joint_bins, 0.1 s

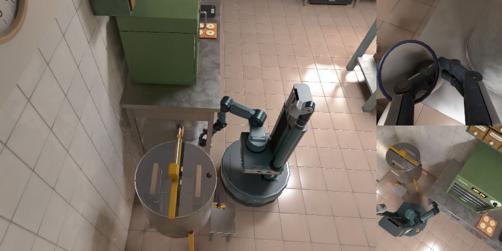R joints 91 -64 80 106 132 52 -96, 432 -176 290, 67 32 -67, 44 -90 0, 0, tips 0 -5 122, 10 4 123, -10 6 122. Torso joints 246. Camera 443 975 2132, 5 -57 -82, -100 -7 -1

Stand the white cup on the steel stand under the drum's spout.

129 129 127 129 127 128 128 0 128 128 128 128 128 128 128 128 128 128
